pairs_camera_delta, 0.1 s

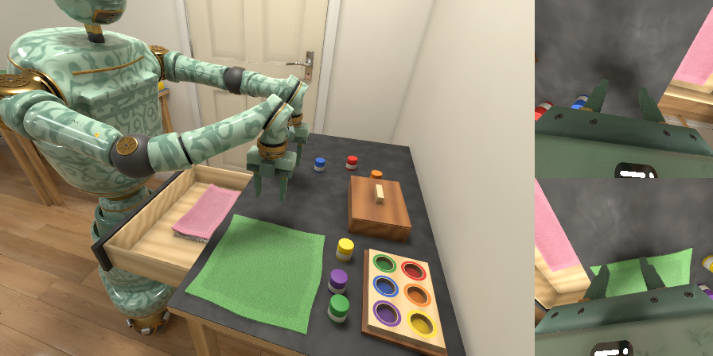R 7 40 675, -3 83 56, 95 19 -23, 53. L 66 -58 820, 0 82 57, -95 -17 25, 53. Base. Camera 1298, 1 -83 -56

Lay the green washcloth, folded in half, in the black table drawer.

R: position x=-1 y=+1 z=-2 rotation rx=+0.2 ry=+0.1 rz=+0.0 | L: position x=-1 y=+1 z=-2 rotation rx=+0.2 ry=+0.1 rz=+0.0 | base forward=-1 left=-45 turn_left=+0.0
